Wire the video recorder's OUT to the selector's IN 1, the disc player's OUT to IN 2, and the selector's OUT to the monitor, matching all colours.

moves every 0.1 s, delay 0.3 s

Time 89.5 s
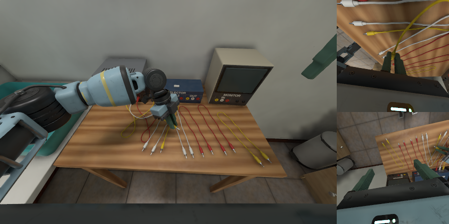C549 R584530295500600500400500501110e631511246 L506601317536591481546500589011e417552293 E500549

L499501529500452500500e497491500
L498501530500452500500e505491502
L497504530499453500500e510494503
L497505530499452500500e516495504
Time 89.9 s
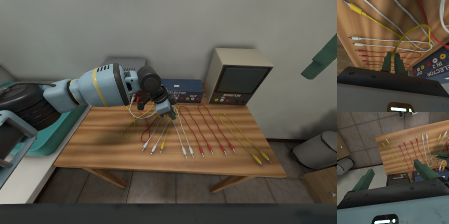C549 R584530295500600500400500501110e632512246 L507601328540591506486500599011e414550293 E500549

L496507531500452500500e523498505
L496508532500453500500e529500505
L495511532500457500500e533503505
L496514531500463500500e534507503
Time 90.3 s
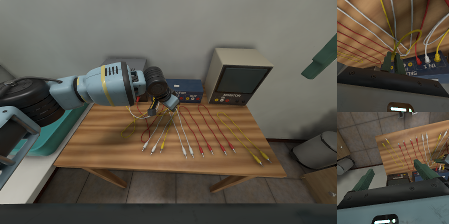C549 R584530295500600500400500501110e632512246 L505603341527591530425500566011e418547294 E500549

L497515527500473500500e531508502
L499513521500485500500
L499509514500494500500
L500503506501498500500
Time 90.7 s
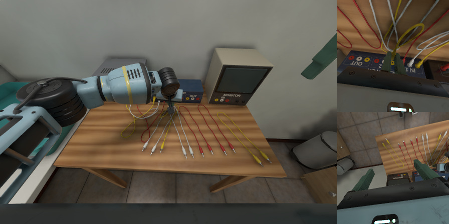C549 R583530295500600500400500501110e631512246 L504608356504591540400500509011e435550296 E500549

L500501501
hold
hold
L500501503
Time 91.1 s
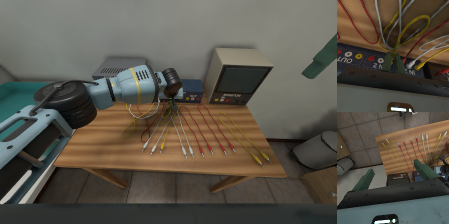C549 R583530295500600501400500501110e631511246 L504610360501591541400500503011e438551296 E500549

L501501506
L502501506
L501500505
L500500504
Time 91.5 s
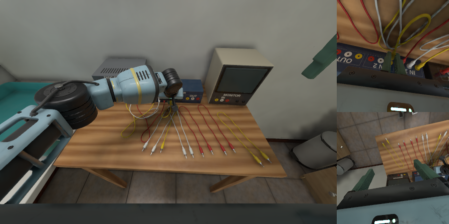C549 R583530295500600500400500501110e631511246 L503611360501591541400500503011e438551296 E500549

L500500504
L500500505
L500500506
L500500506
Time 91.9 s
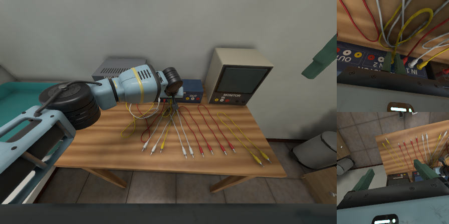C549 R584530295500600500400500501110e632511246 L504611363501591541400500503011e441551295 E500549

hold
hold
hold
L500501506501500500500
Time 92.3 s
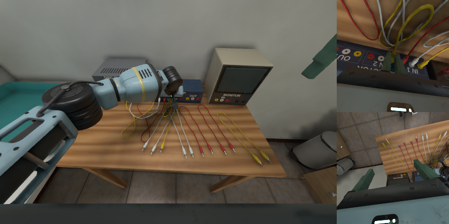C549 R584530295500600501400500501110e632512246 L504611364501591540400500503011e442552295 E500549

L500501509503500500500
L500501512505500500500
L500502514507500499500
L500501514507501499500
L500501514
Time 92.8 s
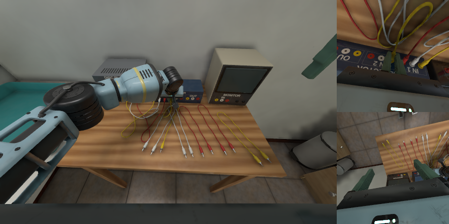C549 R584530295500600501400500501110e632512247 L504611365501591542400499503011e443552296 E500549

L500501514501500500500
L500500512497500500500
hold
hold
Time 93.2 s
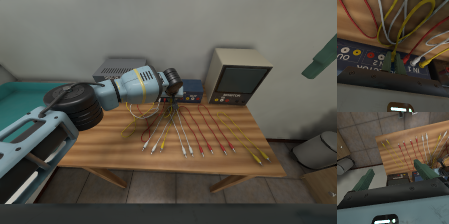C549 R584530295500600501400500501110e632512247 L504611366501590544400499504011e444552296 E500549

hold
L500501507502500499500
L500500504501500499500
L500500501
L500500499
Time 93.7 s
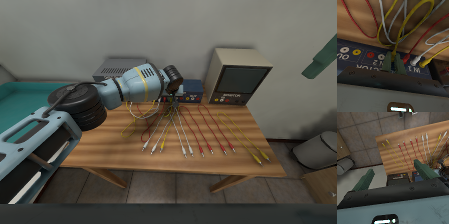C549 R584530295500600501400500501110e632512247 L504611366501592540400499504011e445552296 E500549

L500500498
hold
hold
L500500498499500500510
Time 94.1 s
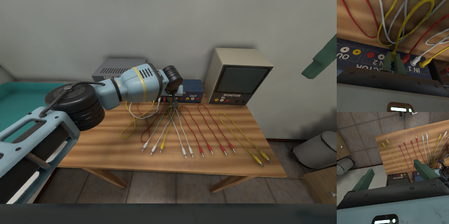C549 R583530295500600500400500501110e631511246 L504611365501591541400500504011e443552295 E500549

hold
hold
hold
L500498500
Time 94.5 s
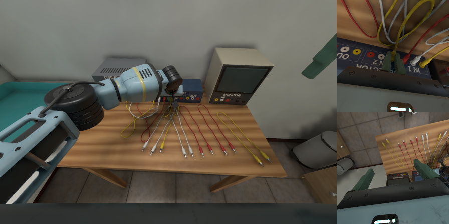C549 R583530295500600500400500501110e631511246 L504611365502591541400500504012e443552295 E500549

L500491495500503500500
L500482489500508500508e484487502
L499477480500520500500e470484502
L500477472500532500500e461487500
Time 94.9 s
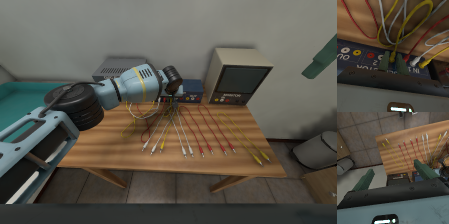C549 R584530295500600500400500501110e631511246 L504610365502591541400500504021e443552295 E500549

L500481468500541500500e458494497
L500486468500545500500e462498495
L499492469499547500500e468502494
L499494469499547500500
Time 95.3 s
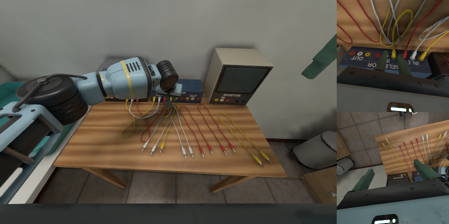C549 R584530295500600500400500501110e631512246 L504602357513591539405500531029e431547296 E500549

L499496469499547500500
L498498469500547500500
L497499469500547499500
L496499469500547500500e499505499
